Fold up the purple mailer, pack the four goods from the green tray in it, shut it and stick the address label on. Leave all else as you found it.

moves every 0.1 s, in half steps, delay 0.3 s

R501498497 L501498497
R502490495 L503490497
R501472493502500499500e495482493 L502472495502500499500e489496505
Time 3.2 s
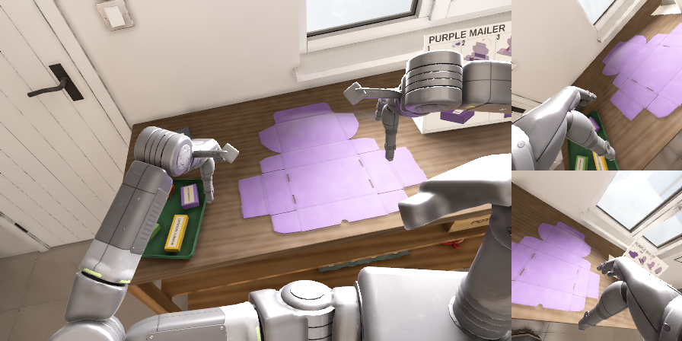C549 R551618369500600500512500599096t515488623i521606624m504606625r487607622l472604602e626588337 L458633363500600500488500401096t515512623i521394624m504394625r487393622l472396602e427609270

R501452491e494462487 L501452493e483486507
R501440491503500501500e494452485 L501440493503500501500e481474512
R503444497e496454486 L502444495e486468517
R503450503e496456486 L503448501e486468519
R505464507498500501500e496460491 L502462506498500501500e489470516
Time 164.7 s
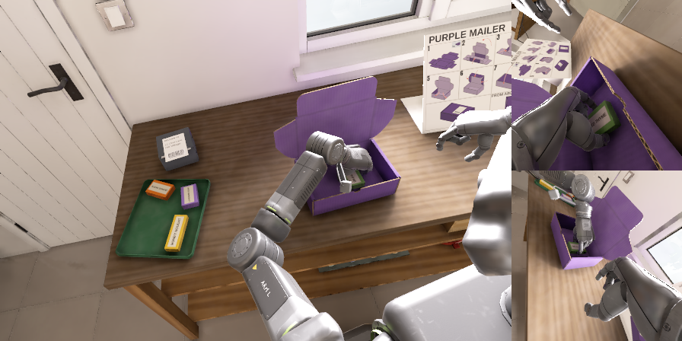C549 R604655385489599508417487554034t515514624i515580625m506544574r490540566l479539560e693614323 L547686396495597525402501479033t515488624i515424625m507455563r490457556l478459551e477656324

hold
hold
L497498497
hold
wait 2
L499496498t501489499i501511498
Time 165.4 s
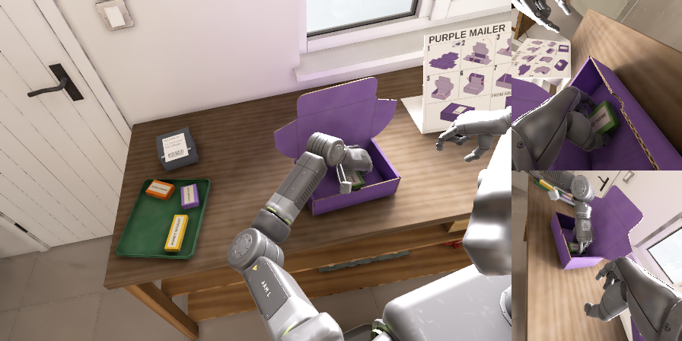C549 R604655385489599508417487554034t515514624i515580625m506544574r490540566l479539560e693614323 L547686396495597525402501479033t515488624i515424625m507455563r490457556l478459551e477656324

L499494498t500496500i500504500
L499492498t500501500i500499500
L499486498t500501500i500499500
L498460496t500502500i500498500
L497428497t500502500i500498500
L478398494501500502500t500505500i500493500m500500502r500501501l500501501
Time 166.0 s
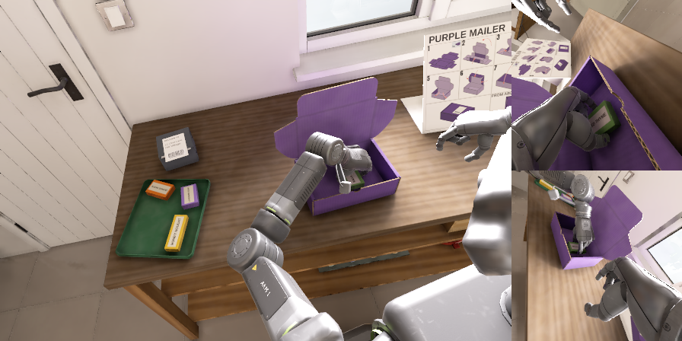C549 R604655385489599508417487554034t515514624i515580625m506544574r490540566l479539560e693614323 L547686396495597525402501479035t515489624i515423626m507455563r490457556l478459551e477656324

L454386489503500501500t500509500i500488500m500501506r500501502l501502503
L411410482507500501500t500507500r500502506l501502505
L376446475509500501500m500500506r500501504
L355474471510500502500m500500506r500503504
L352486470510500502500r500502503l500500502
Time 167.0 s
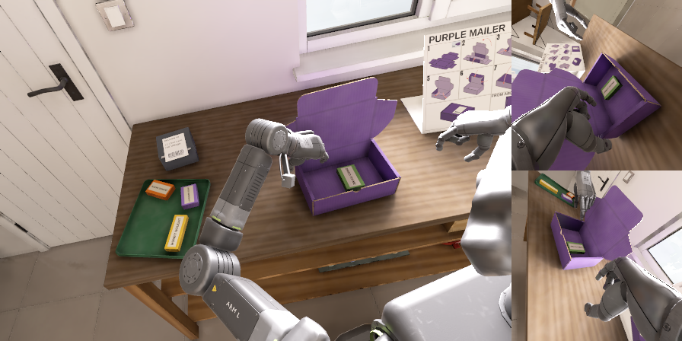C549 R604655385489599508417487554034t515514624i515580625m506544574r490540566l479539560e693614323 L509660390493594534402501479051t514498624i515409626m507456573r490461563l479461557e454647311

L349508498510500502500r500499501
L349512504511500504500
L352516510511500504500
L351516512511500504500
L353518513510500502500
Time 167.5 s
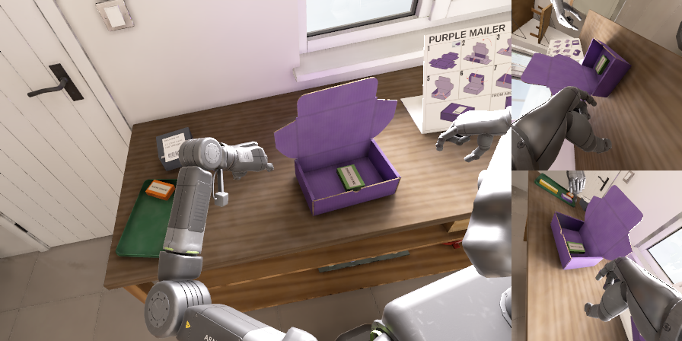C549 R604655385489599508417487554034t515514624i515580625m506544574r490540566l479539560e693614323 L473660386492590542402501479050t514498624i515409626m507456575r490460565l478461559e442645295

L360520513508500503500
L368526513508500503500
L404540511506500504500
L443558505
L477548501502500504500
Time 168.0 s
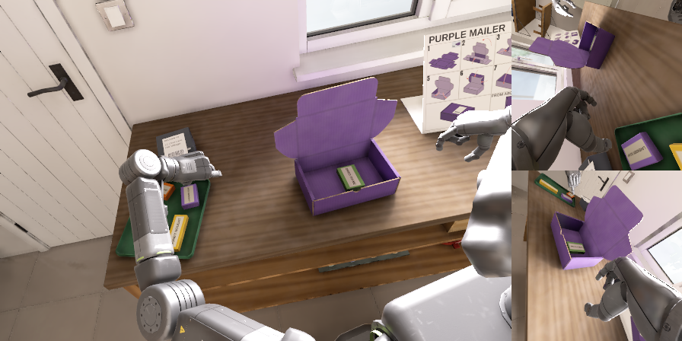C549 R604655385489599508417487554034t515514624i515580625m506544574r490540566l479539560e693614323 L436665389490587549402501479050t514498624i515409626m507456575r490460566l478461559e441642295

hold
L500502500
hold
hold
hold
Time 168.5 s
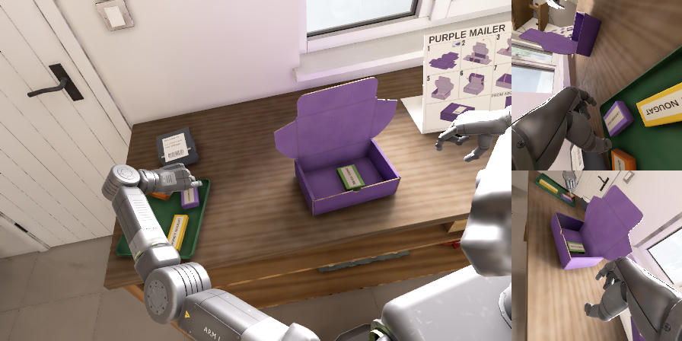C549 R604655385489599508417487554034t515514624i515580625m506544574r490540566l479539560e693614323 L422675391489585552402500480050t514498624i515409626m507456575r490460566l478461559e443639301

hold
L502496499
hold
hold
L502498499
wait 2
L500518500t500496500i500503500
L501540502502498499500i500504500
L500552500t500495500i500504500
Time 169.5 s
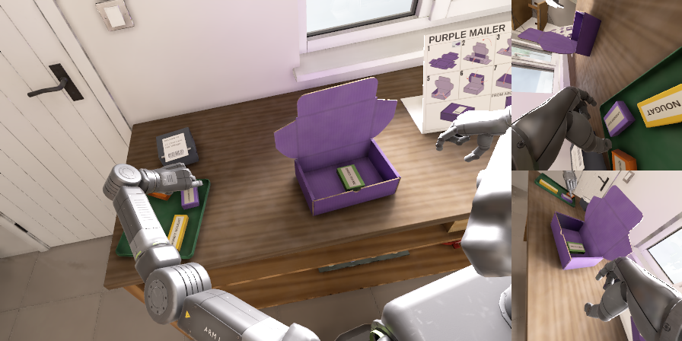C549 R604655385489599508417487554034t515514624i515580625m506544574r490540566l479539560e693614323 L422675391489585552402500479050t514498624i515409626m507456575r490460566l478461559e444640301

L500546500t500496500i500504500
L499530498t500496500i500504500
L501520497t500496500i500504500
Lt500496500i500504500
Lt500496500i500504500
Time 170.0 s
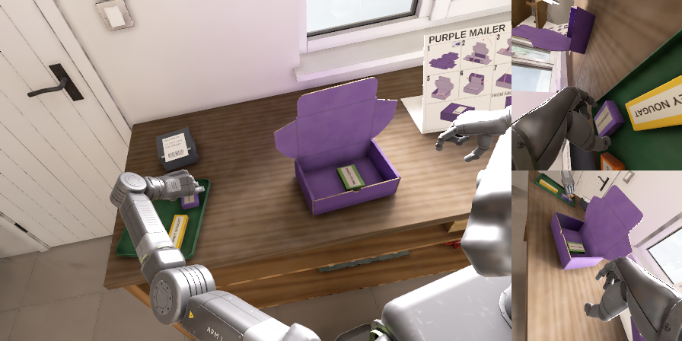C549 R604655385489599508417487554034t515514624i515580625m506544574r490540566l479539560e693614323 L422684392489585552402500479043t515493624i515413626m507456575r490460566l478461559e445643301

Lt500496500i500505500
Li500505500
Lt501497500i500505500
Lt501496500i500506500
Lt500501500i500501500
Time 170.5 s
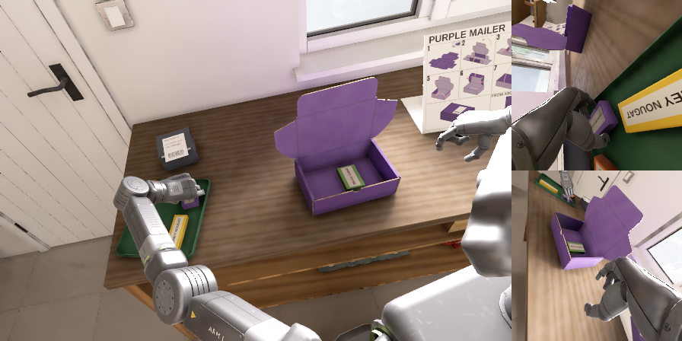C549 R604655385489599508417487554034t515514624i515580625m506544574r490540566l479539560e693614323 L422687392489585552402500479035t514487624i515420626m507456575r490460566l478461559e445644302

Lt500495499i500505499m500500499
Lt500489499i501510498m500500497r500500497l501499498
Lt501484498i502514497
Lm500500497l501499497
Lt501484498i502515498m500500497r500500497
Lm500500497l500500498
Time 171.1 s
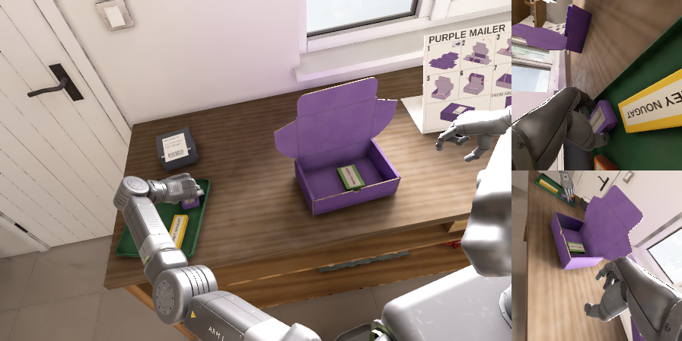C549 R604655385489599508417487554034t515514624i515580625m506544574r490540566l479539560e693614323 L422686392489585552402500479030t515486624i515424625m507456574r490460565l479461559e445644302

Lm500500497r500500497l500500498
Li501515497m500500497r500500497l500500498
hold
L499494498m500500497r499499497l500499498
L499466498
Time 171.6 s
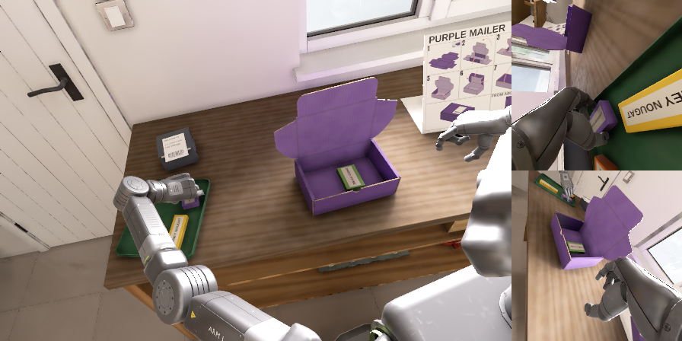C549 R604655385489599508417487554034t515514624i515580625m506544574r490540566l479539560e693614323 L422686392489585552402500479029t515485624i516425626m507456569r491460561l479460555e445644302

L502432499m500500497l500499498e484474494
L512394497
L528380494m500499498r500499499l500499498
L561396491
L597430487
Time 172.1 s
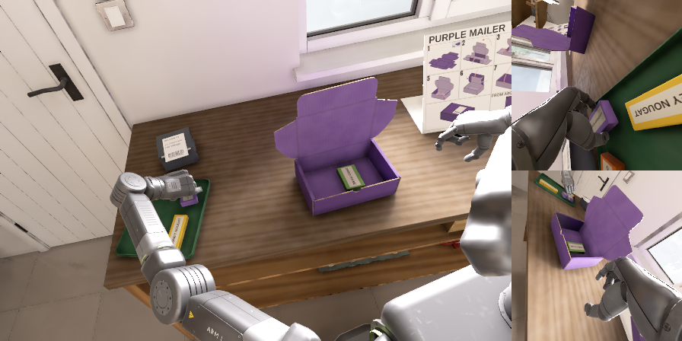C549 R604655385489599508417487554034t515514624i515580625m506544574r490540566l479539560e693614323 L422681392489584552402500479029t515485624i515425625m507456565r490459557l478459553e444642301

L625466483r500498499e485530456
L640482481e490528461
L646494481
L646496481
L647494482
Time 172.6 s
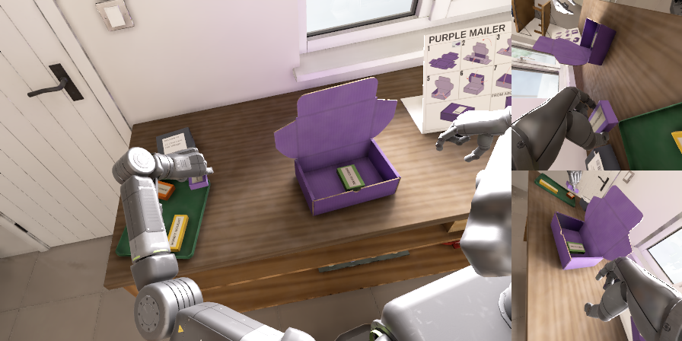C549 R604655385489599508417487554034t515514624i515580625m506544574r490540566l479539560e693614323 L439660390488585552402500478030t515485624i515425625m507455563r490458556l478458551e440641293

L647494487
L648496495
L645500503499500498500
L644500512
L645502518
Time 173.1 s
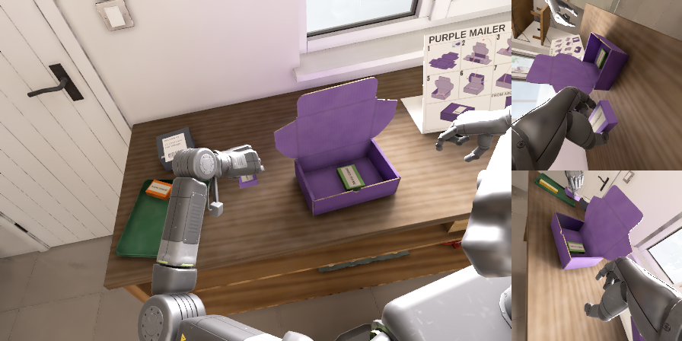C549 R604655385489599508417487554034t515514624i515580625m506544574r490540566l479539560e693614323 L475659386488585552402500478030t515485624i515425625m507455563r490457556l478458551e441647291

L644508521
L637522519e562512567
L606556513
L569594507
L531608502
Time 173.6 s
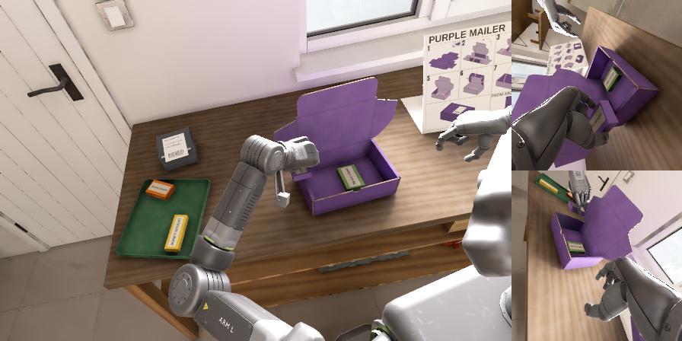C549 R604655385489599508417487554034t515514624i515580625m506544574r490540566l479539560e693614323 L511661390488585551402500478030t515485624i515425625m507455563r490457556l478458551e452651306

L510596498
L499564498
L497538497
L497520499
L497510499
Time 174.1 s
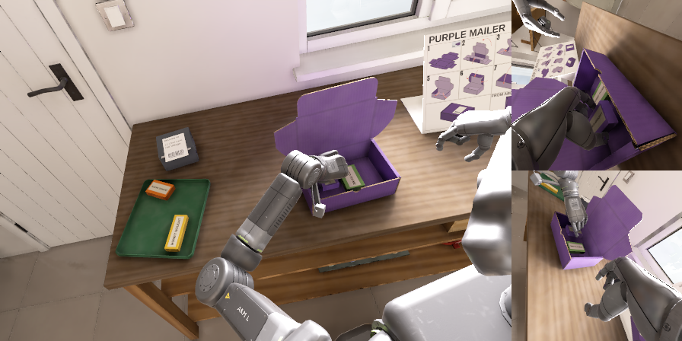C549 R604655385489599508417487554034t515514624i515580625m506544574r490540566l479539560e693614323 L528681392488585551402500478030t515485624i515425625m507455563r490457556l478458551e461661309

L498506496
L498500496
hold
hold
Lt500491499i501509499
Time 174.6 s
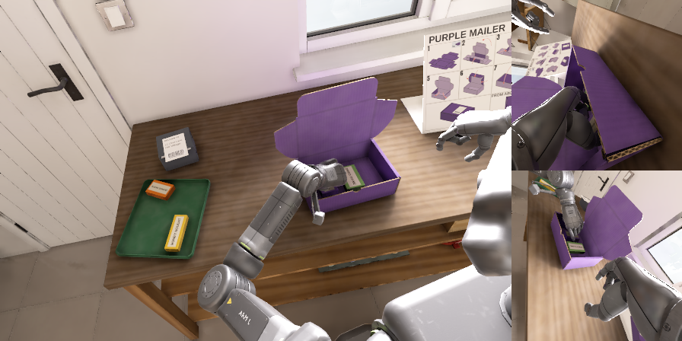C549 R604655385489599508417487554034t515514624i515580625m506544574r490540566l479539560e693614323 L527687392489585552402500478030t515485624i515425625m507455563r490457556l478458551e461663307

L499498498t500498500i500502500
L499494498t500501500i500499500
L499486498t500502500i500499500
L499458498t500502500i500498500
L497424497t500502500i500498500
L477394492500502500500t500506500i500492500m500501503r500502502l500502502
L450384485500504500500t500507500i500490500m500501507r500501504l500501503
L406408473500508500500m500502508r500502507l501503506
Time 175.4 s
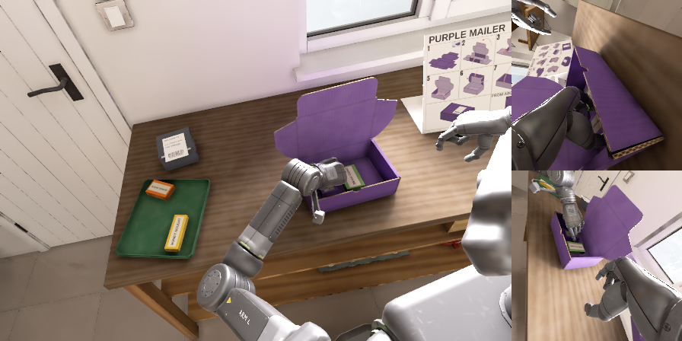C549 R604655385489599508417487554034t515514624i515580625m506544574r490540566l479539560e693614323 L527684392489585551402500478033t514487625i515423626m507455563r490457556l478458551e461662308

L373442463500510500500m500501507l501501503
L353472457500512500500t501501500i500499500m500500505r500500504l501502503
L350484456500512500500t501500500r500500502l501501503
L348492456498512501500r500500502
L351496458498512501500r500500502l500500502
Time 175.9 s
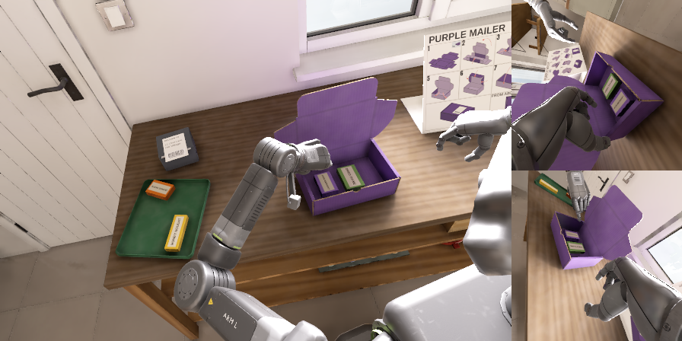C549 R604655385489599508417487554034t515514624i515580625m506544574r490540566l479539560e693614323 L511662388491585552401500483044t514494625i515413626m507457571r490459562l479461556e450651304

L351504458500512500500r500500502
L350508456500512500500r500501501l500499501
L350514456498512501500r500501501
L351514458498512501500
L353516457498512501500e486478478
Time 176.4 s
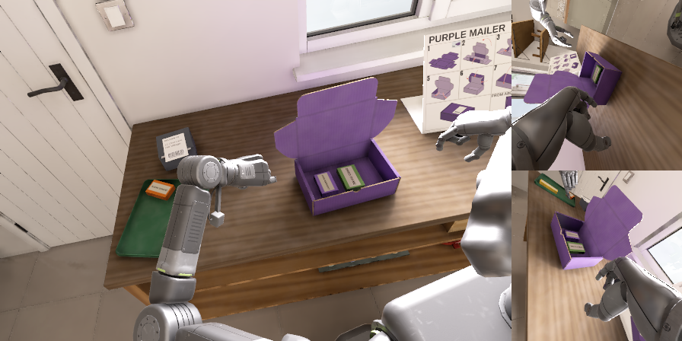C549 R604655385489599508417487554034t515514624i515580625m506544574r490540566l479539560e693614323 L475660377497585553400500493045t515494625i515412626m507457574r490459565l479461559e438647284

L351516458501512502500e490474491
L351520458501512502500e495474509
L363528461501512502500e501476528
L403548472e503490527
L446560486499504503500
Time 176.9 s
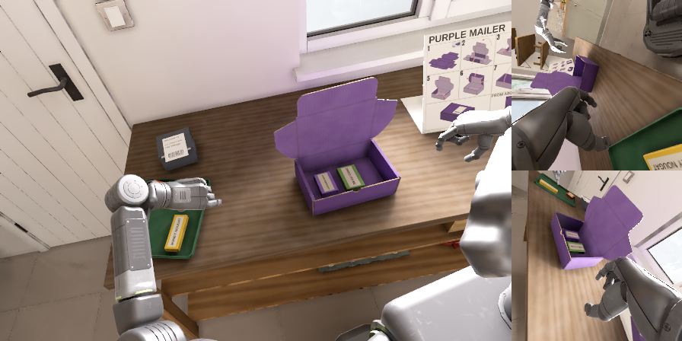C549 R604655385489599508417487554034t515514624i515580625m506544574r490540566l479539560e693614323 L438664366502585553400500504045t515494625i515412626m507457574r490460566l479461559e434643276

L480546493
hold
hold
L502498499498500501500
hold
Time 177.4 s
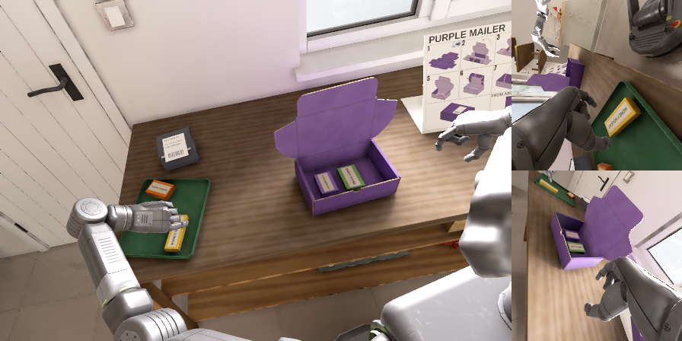C549 R604655385489599508417487554034t515514624i515580625m506544574r490540566l479539560e693614323 L417675360506584553400501510045t515494625i515412626m507457574r490460566l479461559e435641281

hold
hold
L500518496t500496500i501503500
L501536493501502502500
L499548494i500503500
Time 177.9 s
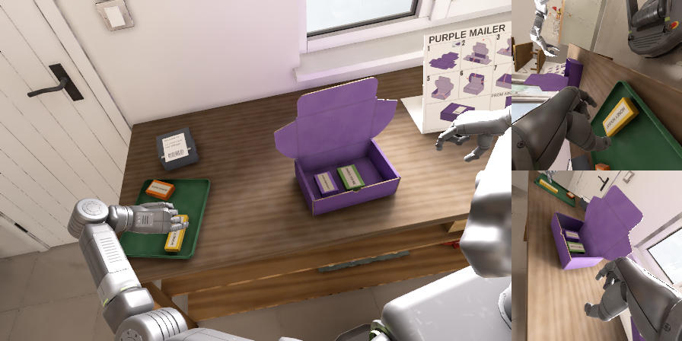C549 R604655385489599508417487554034t515514624i515580625m506544574r490540566l479539560e693614323 L417675360505585552400500510045t515494625i515412626m507457574r490460566l479461559e435641281

L499542498t500497500i500504500
L500532500t500497500i500504500
L502520499t500497500i500504500
L502508499t500497500i500504500
Lt500497500i500505500
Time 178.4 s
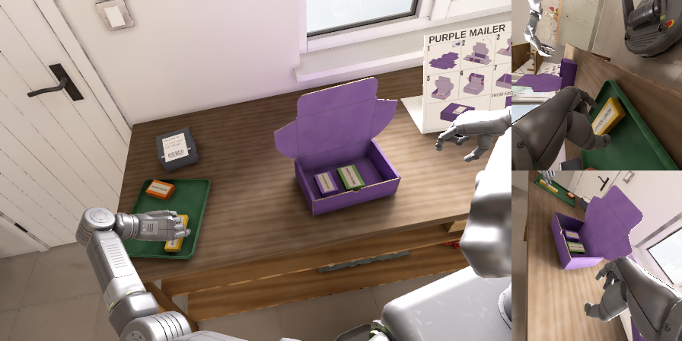C549 R604655385489599508417487554034t515514624i515580625m506544574r490540566l479539560e693614323 L416684360505585553401499511038t515490625i515417626m507457574r490460566l479461559e435644280

L502498499t500497500i500505500
Lt500496500i500505500
Lt500496500i500506500
Lt500496500i500506500
Lt500496500i500506500
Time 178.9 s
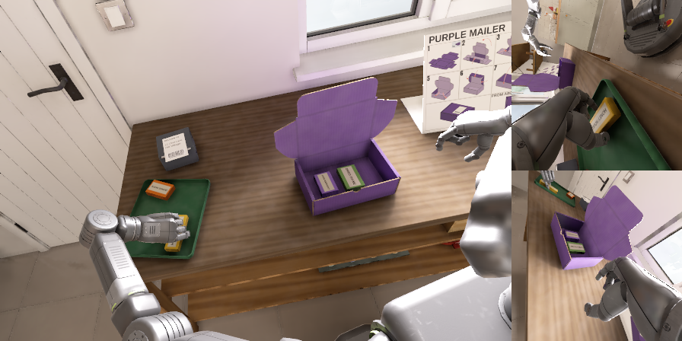C549 R604655385489599508417487554034t515514624i515580625m506544574r490540566l479539560e693614323 L417687360505585553401499511030t515485625i515424626m507457574r490460566l479461559e436645281

Lt500496500i500506500
Lt500498499i500504499
Lt500492499i501508498m500500499r500500498l500500499
Lt501486497i502513496m500500497r500500497l500500497
Lt501484497i502514496
Lt501484497i502514496m500500497r500500497
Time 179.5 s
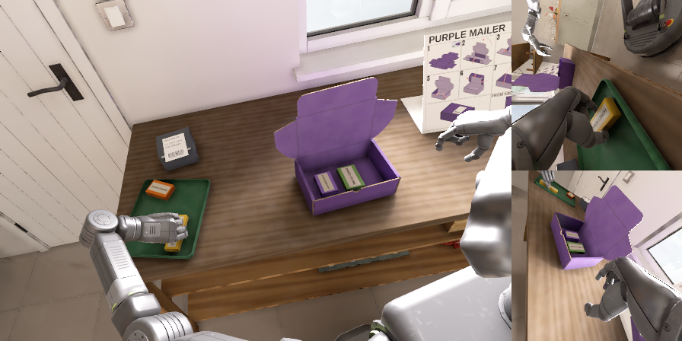C549 R604655385489599508417487554034t515514624i515580625m506544574r490540566l479539560e693614323 L417687360505585553401499511024t515482624i515430626m507457574r490460566l479461559e436645281

Lm500500497r500500497l501499498
Lm500500497l501499498
Lm500500497r500500497l501499498
L501492497i501514497m500500497r500500497l500500498
L501462497
L502426499m500500497r500499497l500500498
L514386503502498499500
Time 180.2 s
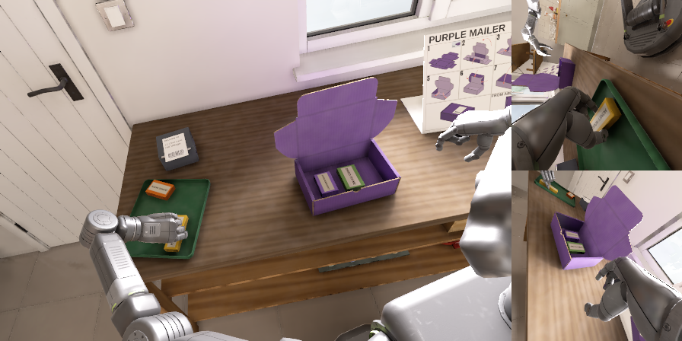C549 R604655385489599508417487554034t515514624i515580625m506544574r490540566l479539560e693614323 L417687360505585553401499511022t515481624i516432625m507457568r490460561l479460555e436645281

L534372507e488462492
L575396518500494500500m500499498r499499499l500499499e488480483
L617436530500492500500e496504480
L645472538499490498500e502524484
L653484541501490497500m500499500r500498499l500499499e506524498
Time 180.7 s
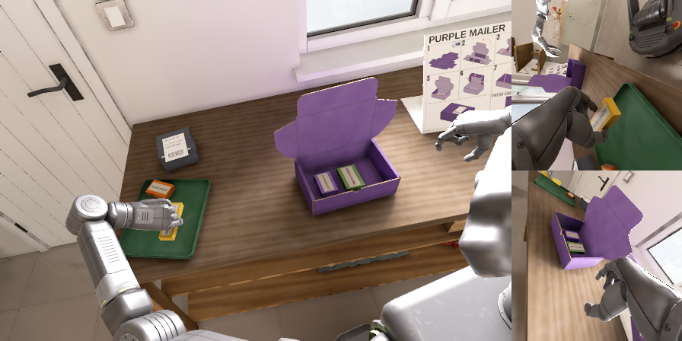C549 R604655385489599508417487554034t515514624i515580625m506544574r490540566l479539560e693614323 L419668361505585553400500510022t515480624i515432626m507457564r491459557l479460552e434640279

L653496541501490497500
L653496543502490499500
L653496541502490499500
L653494541501490497500
L653494541501488497500
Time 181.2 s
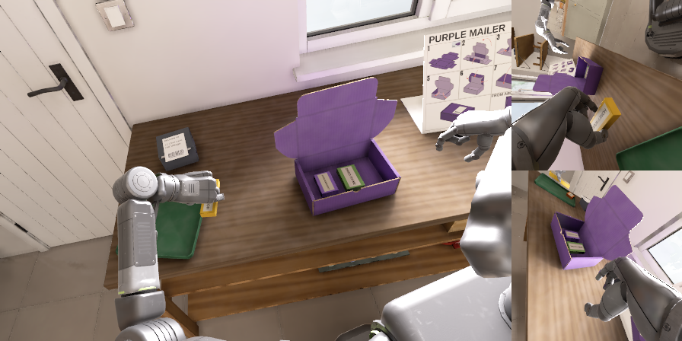C549 R604655385489599508417487554034t515514624i515580625m506544574r490540566l479539560e693614323 L451659370500585553400499502022t515480624i515432626m507455563r490457556l478458551e434643277

L650496540502488499500e537512571
L650498540502490499500e544508577
L650500540502490499500
L650500540501490497500
L650500540502490499500
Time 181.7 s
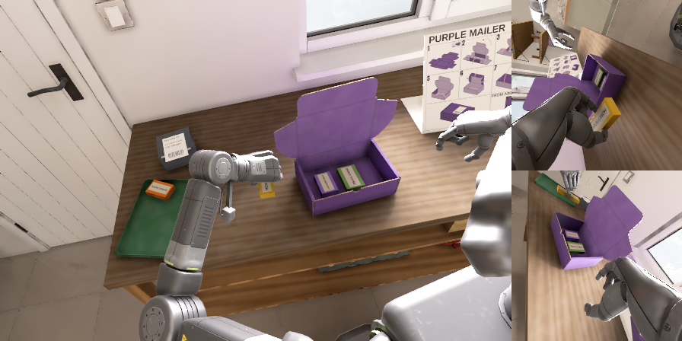C549 R604655385489599508417487554034t515514624i515580625m506544574r490540566l479539560e693614323 L489659380495585553400500492022t515480624i515432626m507455563r490457556l478458551e441648292

L647502539502490499500
L643508539502488499500
L630536533502490499500
L606568528502492499500
L561590515
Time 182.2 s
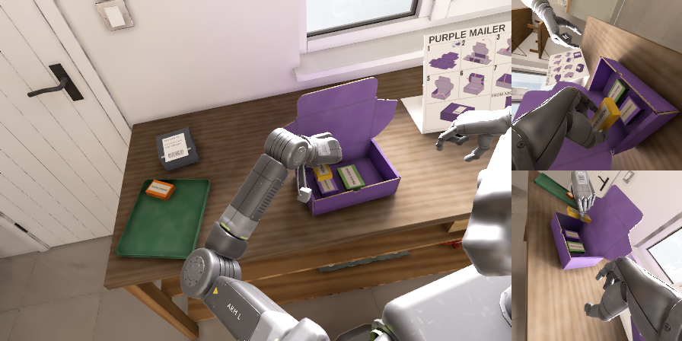C549 R604655385489599508417487554034t515514624i515580625m506544574r490540566l479539560e693614323 L525659391491585552401500484022t515480624i515432626m507455563r490457556l478458551e458649313

L520588507
L497564499
L495540498
L497518499500500500500
R501498497500502500500 L497510499
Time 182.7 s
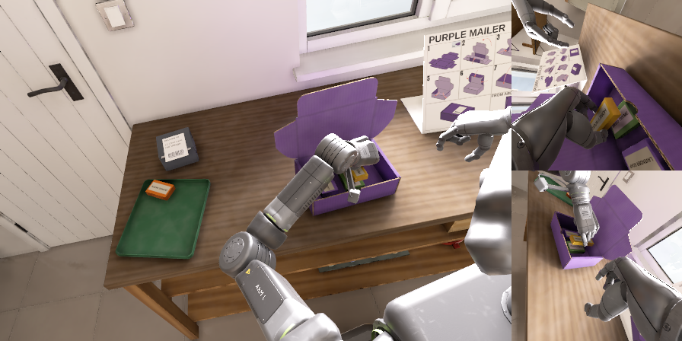C549 R604655385489599508417487554034t515514624i515580625m506544574r490540566l479539560e693614323 L547675397489585552402500478022t515480624i515432626m507455563r490457556l478458551e473657321

R499498498 L499504498
hold
hold
L498498496
hold
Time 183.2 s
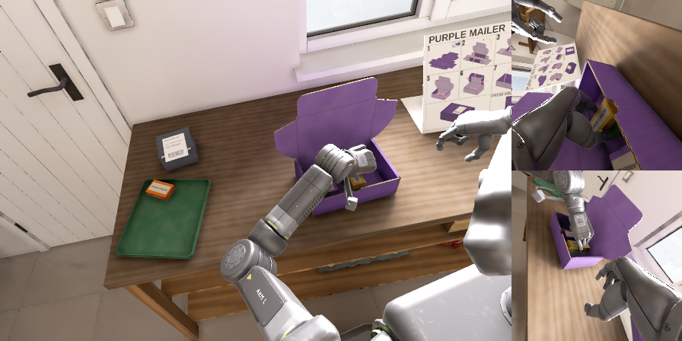C549 R604655385489599508417487555034t515514624i515580625m506544574r490540566l479539560e693614323 L547681397489585552402500478022t515480624i515432626m507455563r490457556l478458551e473660319

Lt500492499i501507498
L499496498t499500500i500501500
L499494498t500501500i500499500
L499490498t500502500i500499500
L499472498t500502500i500498500
L499442498t500502500i500498500
L476418495500496500500t500507500i500489500m500501504r500502504l500502503
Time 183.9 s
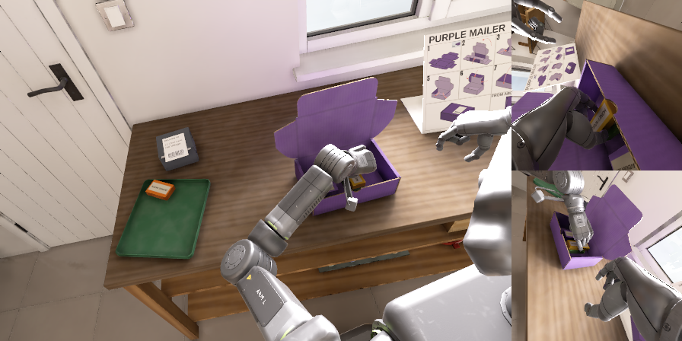C549 R604655385489599508417487555034t515514624i515580625m506544574r490540566l479539560e693614323 L547681397489585552402500478025t515482624i515430626m507455563r490457556l478458551e473660319

L436410488500488500500t500512500i500485500m500501506r500501504l500501503
L394426481500478500500t500513500i500484500r500502507l501502506
L367456475500474500500t500508500m499500506l500501503
L354478474500472500500t500502500m499500505r500500504
L349488474500472500500m500501505r500500502l500500502
